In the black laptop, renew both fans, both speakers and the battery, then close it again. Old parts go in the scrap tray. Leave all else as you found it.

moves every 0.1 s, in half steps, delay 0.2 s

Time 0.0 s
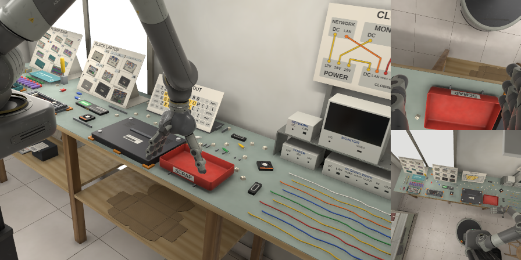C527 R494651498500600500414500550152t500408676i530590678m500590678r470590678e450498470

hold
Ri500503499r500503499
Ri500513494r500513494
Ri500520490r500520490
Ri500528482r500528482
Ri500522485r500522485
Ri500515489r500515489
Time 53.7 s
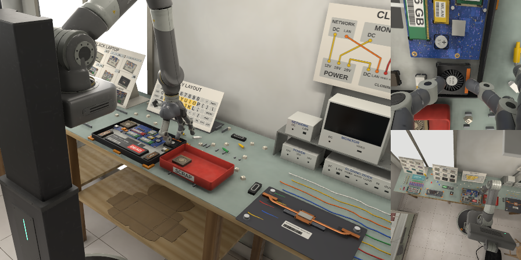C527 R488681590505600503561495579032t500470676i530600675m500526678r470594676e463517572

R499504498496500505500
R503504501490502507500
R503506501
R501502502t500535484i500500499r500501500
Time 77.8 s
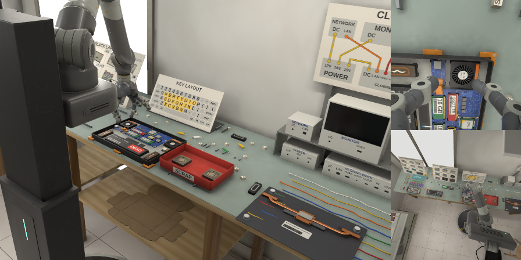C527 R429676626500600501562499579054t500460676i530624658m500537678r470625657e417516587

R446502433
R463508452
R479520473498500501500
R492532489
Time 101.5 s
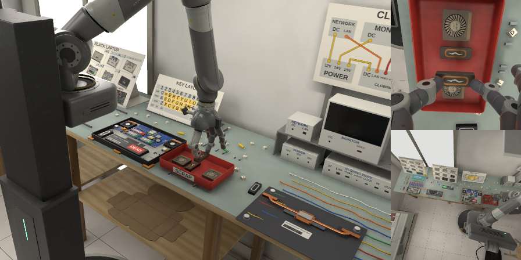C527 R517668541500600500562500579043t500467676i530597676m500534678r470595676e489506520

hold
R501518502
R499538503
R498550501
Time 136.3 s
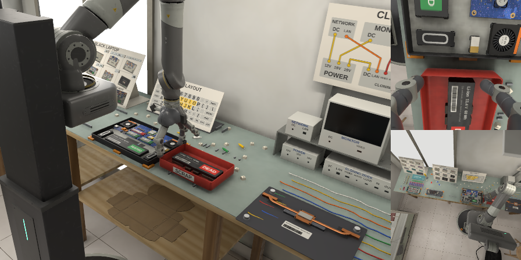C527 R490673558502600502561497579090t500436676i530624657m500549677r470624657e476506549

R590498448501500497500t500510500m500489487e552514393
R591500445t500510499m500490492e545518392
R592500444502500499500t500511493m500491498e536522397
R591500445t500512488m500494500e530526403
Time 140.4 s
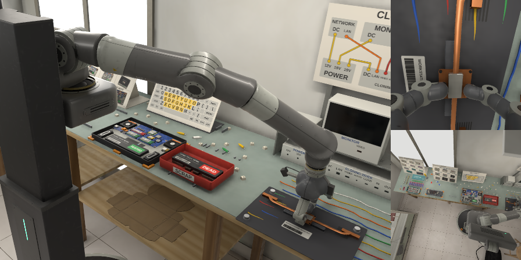C527 R601687478507600507562490578020t500477658i530625657m500521660r470624657e508574476

Rt500498500m500500501
Rt500506496i500497503m500488494r500498502
Rt500513491i500493506m500477485r500496504
Rt500520487i500493506m500469477r500493506
Ri500492506r500492506
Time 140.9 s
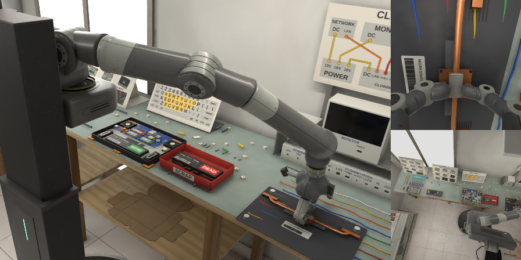C527 R601687478507600507562490578014t500480658i530624658m500517660r470624657e508574476

Rt500521487i500492506m500467476r500492506
Ri500492506r500492506
Ri500492505r500492505
Ri500492505r500492505
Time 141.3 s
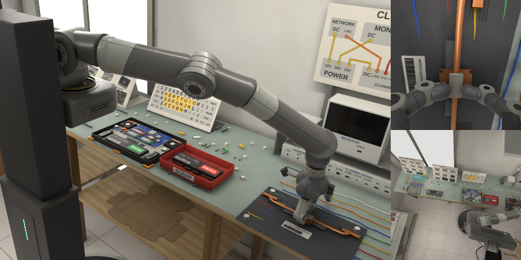C527 R601687478507600507562490578014t500480658i530614665m500518660r470615664e508574477

R500498500i500492505r500492505
R500486500i500492505r500492505
R500468500500500500500i500492504r500492504e498476488
R498444501m500468477r500491504
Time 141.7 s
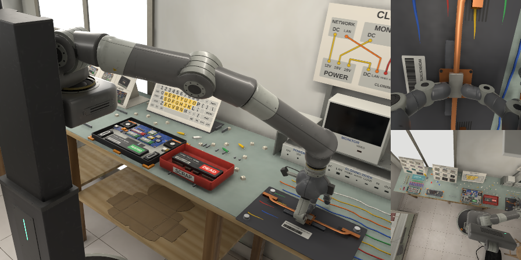C527 R601687478506600507562490578014t500480658i530605672m500517660r470605671e508573477

R496430505
R483444516t500522484i500496502r500496502
R467468531
R448486551
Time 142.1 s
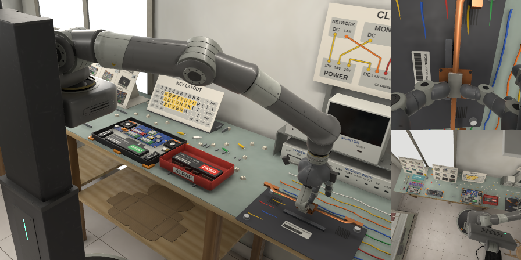C527 R601676478507600507562490578014t500479659i530598675m500516660r470597675e507563474

R431494566
R422498575e485432501
R421498576e489442508
R421500576e490446519
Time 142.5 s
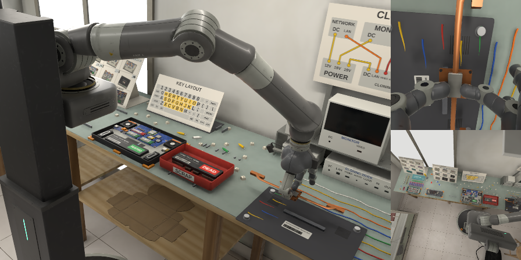C527 R590672489507600507562490578014t500479659i530595677m500516660r470595676e504547472

R422500578e490448528
R422498578m500469479e493454533
R422498578
R421498576
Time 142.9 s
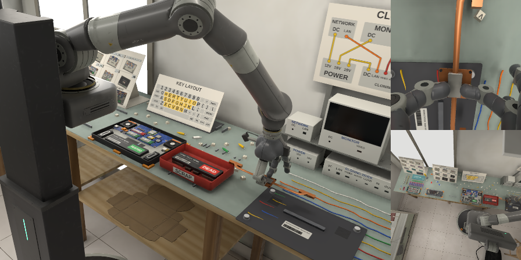C527 R572672506507600507562490578014t500479659i530594677m500516660r470595676e501534476

R419500577
R420500579
R421498576
R422498578
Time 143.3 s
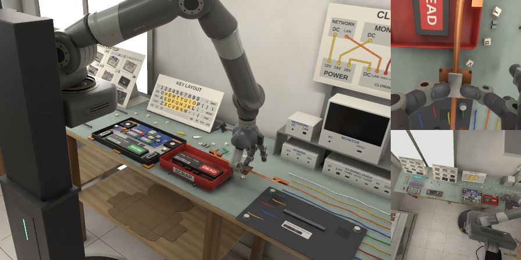C527 R552672526507600507562490578014t500479659i530594677m500516660r470595676e500524487

R422500578
R421500576499498503500e487478573
R419498577e482478577
R422498578e476478587
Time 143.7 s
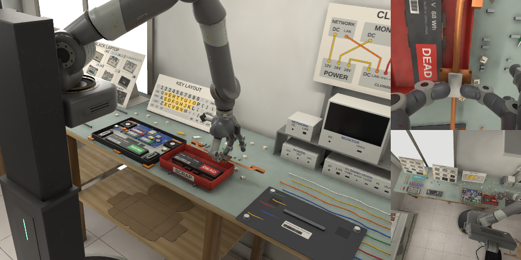C527 R535672543507600507562490578014t500479659i530594677m500516660r470595676e497516504

R422500578e468482594
R422500578e463484592
R419498577t500523483m500469479e457486593
R421498576e451488592
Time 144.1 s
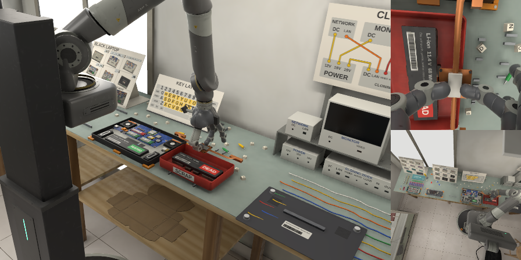C527 R519672559506600507561491578014t500479659i530594677m500516660r470595676e492512524

R421500576e449492586
R422498578e446494581
R421498576e441496577
R421500576e440498570
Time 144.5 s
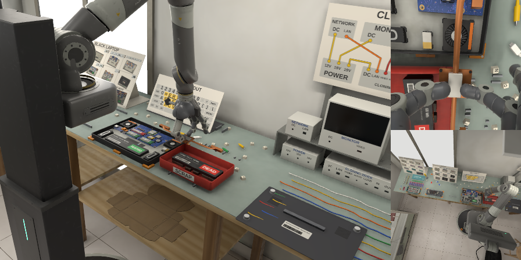C527 R502672576506600507561491578014t500480659i530594677m500516661r470595676e481509544

R419500577e439502564
R420498579e439502560
R422500575502500499500e442504553
R428504573e447510549
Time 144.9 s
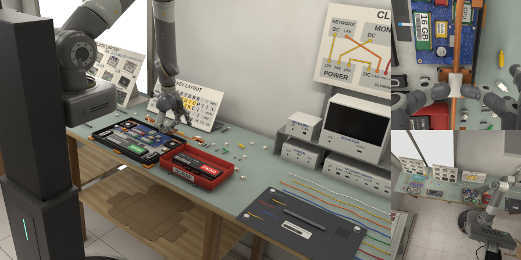C527 R484672593506600507561491578013t500480659i530594677m500517661r470595676e468509561

R435510564e453516543
R450522547e464522539
R468534529e477530537
R487530514e487526527
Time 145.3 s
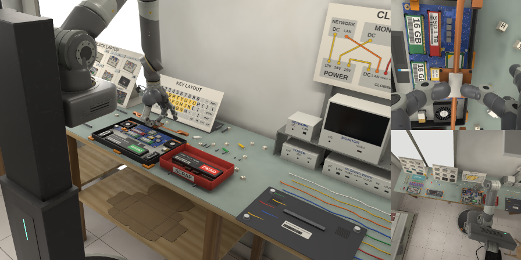C527 R467673610506600507562491578013t500480659i530594677m500517661r470595676e456511572

R497518504e494516514
R500506500e497504504
Re500502500
hold
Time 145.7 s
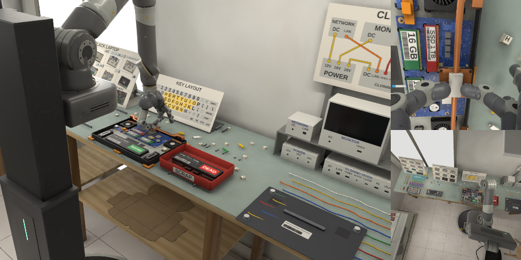C527 R463680614506600507561491578013t500480659i530594677m500517661r470595676e453517578

hold
R500512500498500501500
R500524500496500502500
R500524500m500467476
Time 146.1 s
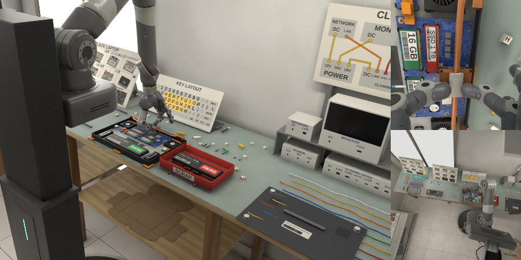C527 R463680614506600507561491578013t500481658i530594677m500518662r470595676e453517578

R500516500
R499512498t500519486m500465473
R500514500t500522485m500464474
R500518500
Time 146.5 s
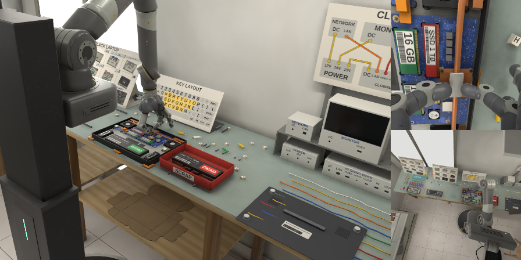C527 R463685613505600505561492579012t500482658i530594677m500518663r470595676e454521580

R500522500t500522486m500464473
R500526500
R500526500
hold
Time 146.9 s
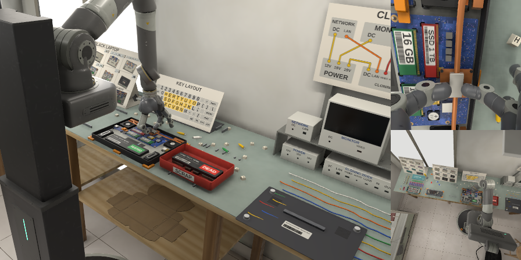C527 R463685613506600506561491578014t500481657i530594677m500518662r470595676e453522581

hold
R501510502
R501496502
R500496500
R500496500
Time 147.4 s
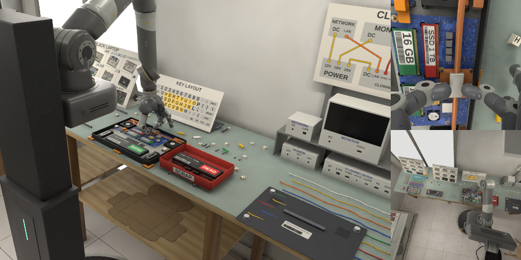C527 R463685614506600506561492578014t500481657i530594677m500518662r470595676e453522581

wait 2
R500500500t500512493m500479488
Rt500500499m500499500
Rt500498500m500501500
Rt500497500m500503500
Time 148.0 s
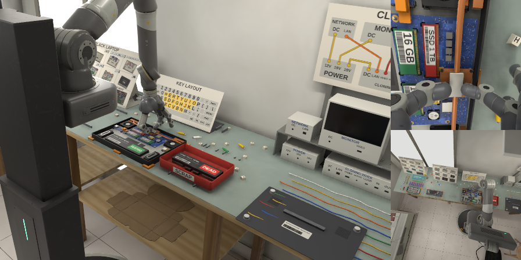C527 R463685614505600506561492578014t500481658i530594677m500518663r470595676e454521581

Rt500496500m500505500
Rt500495500i500511494m500506499r500511495
Ri500517491m500504498r500520489
Rt500498500i500517490m500501498r500520488
Ri500516489r500516489
Ri500514489m500499499r500512491
